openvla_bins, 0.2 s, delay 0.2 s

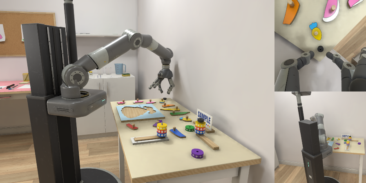R 218 -5 1439, 0 98 22, -75 -14 64, 38, tips 0 -32 176, 30 125 157, 0 30 178, -30 124 157. Base. Camera 396, -1 -97 -23

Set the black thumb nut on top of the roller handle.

128 129 128 128 128 128 64 128 128 128 128 128 128 128 128 128 128 128 128 128 128 128
